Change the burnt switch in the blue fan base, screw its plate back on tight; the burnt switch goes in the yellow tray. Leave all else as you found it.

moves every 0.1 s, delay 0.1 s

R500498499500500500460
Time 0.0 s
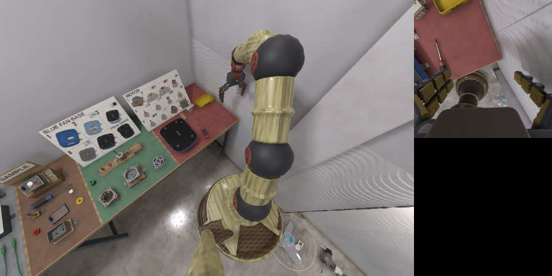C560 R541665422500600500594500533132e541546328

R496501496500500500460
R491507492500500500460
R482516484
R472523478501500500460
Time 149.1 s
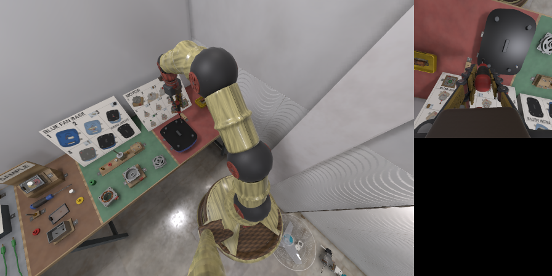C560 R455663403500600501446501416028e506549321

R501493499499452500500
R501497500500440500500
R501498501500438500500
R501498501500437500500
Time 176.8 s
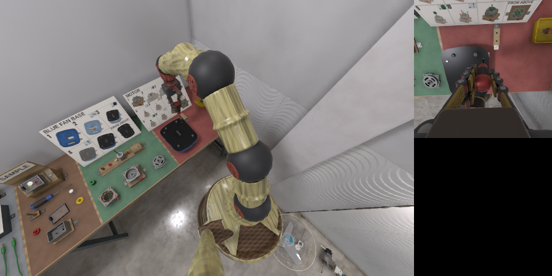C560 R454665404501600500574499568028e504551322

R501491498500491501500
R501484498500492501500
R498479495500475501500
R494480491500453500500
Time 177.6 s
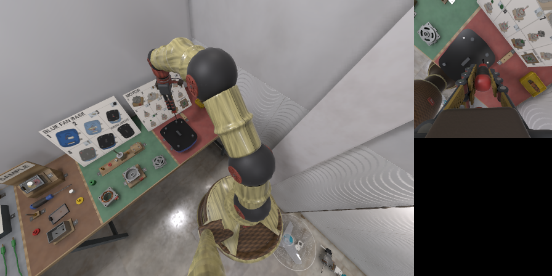C560 R447655397500600500488500599028e505547316

R469498468500438500500
R470498470500439500500
R473498473500439500500
R477498477499439500500
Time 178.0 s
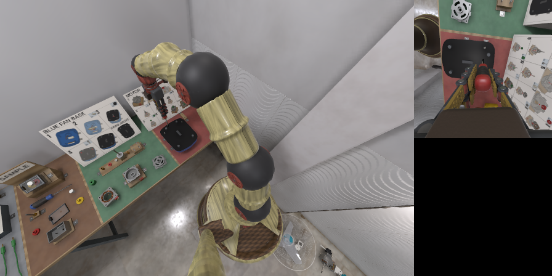C560 R434655384501600501416500554028e500546311

R484498484499438500500
R491498490500442501500
R497503495500463501500
R500506497500485501500
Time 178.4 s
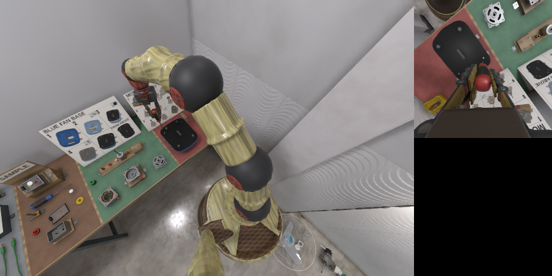C560 R428655379500600500404500472028e497546308

R501505499
hold
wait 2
R502498499
hold
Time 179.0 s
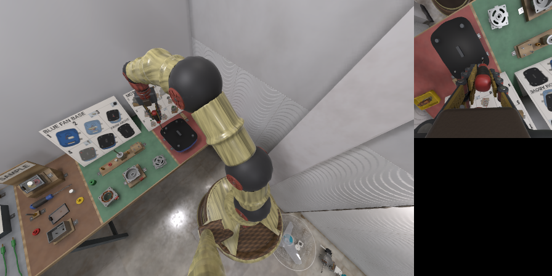C560 R427657378500600500405500470028e497547309

hold
R502498500
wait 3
R502504499
R503509500
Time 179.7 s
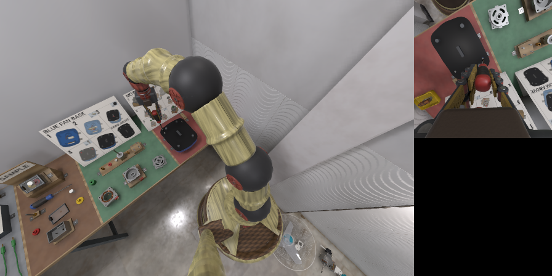C560 R428658379500600500405500470028e497547309

R503511500
R502507500
R502506499
R501507499500504500500
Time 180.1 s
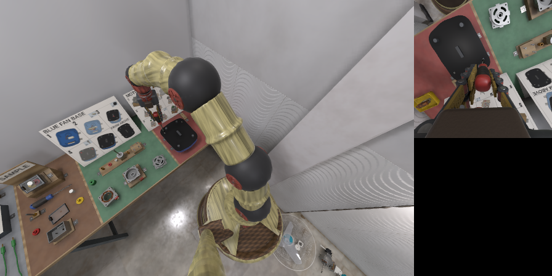C560 R428662379500600500405500470028e496548310

R501505498500525500500
R501503498499548500500
R501503498499561500500
R500503499499563500500
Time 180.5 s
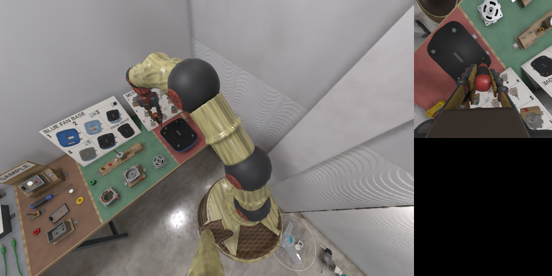C560 R427663379500600501400500502028e495548310

R500503498499564500500
R500503499499564500500
R501503499499564501500
R501502499499563501500
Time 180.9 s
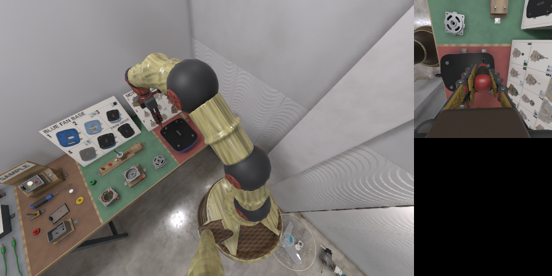C560 R427663379501600501449500586028e494549311

R501502499499563501500
R501502499499564501500
R501502500499564501500
R501502500499564501500
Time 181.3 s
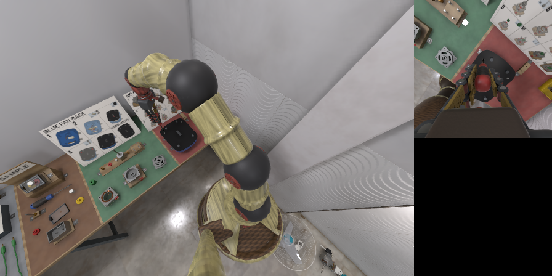C560 R426663379500600501524499597028e494549311

R501502500499564501500
R502502499500564501500
R502502499500563501500
R503502499500563501500
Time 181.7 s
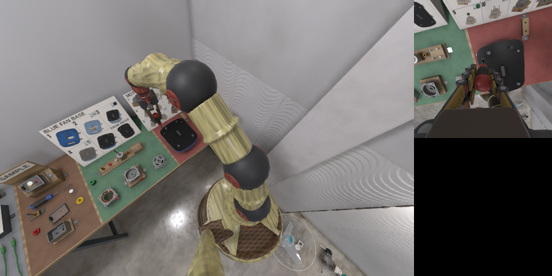C560 R426663380501600500591499542028e494550311

R503502499500564501500
R503502499500564501500
R503502499500564501500
R503502499500564501500
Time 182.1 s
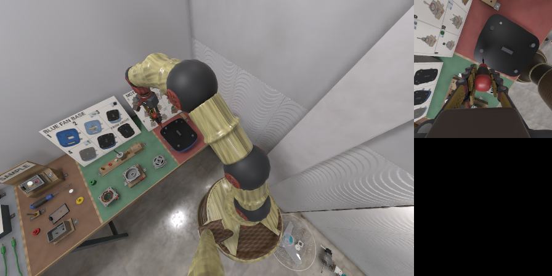C560 R427663380501600500589500455028e494550311

R503502498500564501500
R503502498500563501500
R502502498500563500500
R502502498499560500500
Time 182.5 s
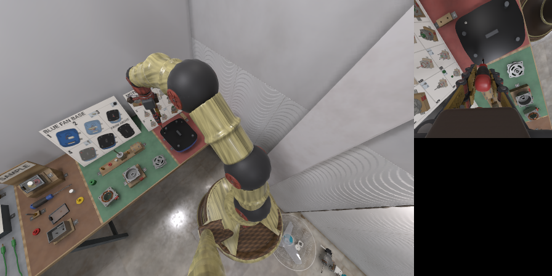C560 R427663380500600500521500402028e495549311

R502502498499539500500
R502502498500516500500
hold
hold
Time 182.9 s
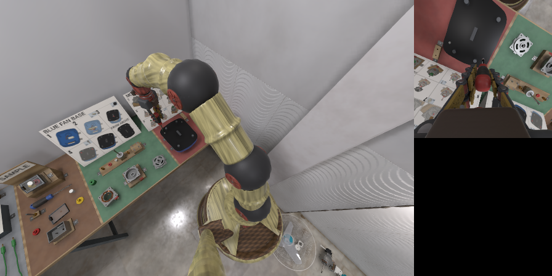C560 R427663380500600500465501406028e495549311

R502496499
R502491499499496500500
R502490499500475500500
R502493500500452500500
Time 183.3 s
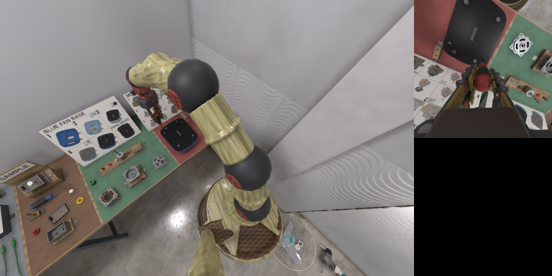C560 R428663379501600500466500406028e496549310

R501497499500440500500
R500498500500438500500
R500498500500437500500
R501498500500437500500
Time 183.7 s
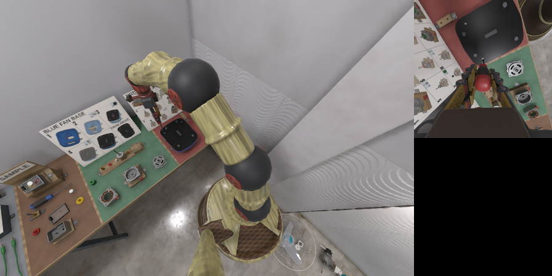C560 R427661380500600500550500414028e495549310

R501498499500437500500
R501498499500437500500
R500498499500437500500
R500498499500437500500
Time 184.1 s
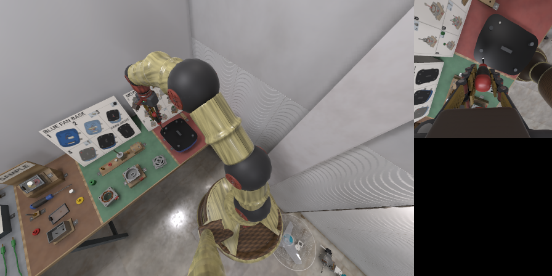C560 R427661380500600500599500485028e495549310

R500499498500437500500
R501498498500437500500
R501498498500437500500
R502498498500436500500
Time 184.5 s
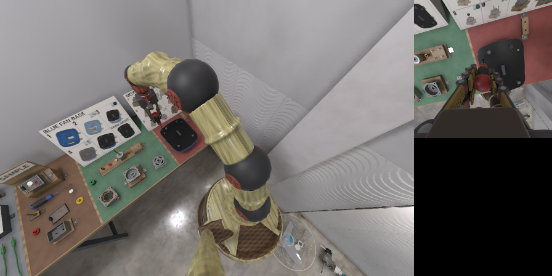C560 R427662379500600500580500559028e495549310

R502498498500436500500
R502498498501437500500
R502498498501437500500
R502498498500437500500
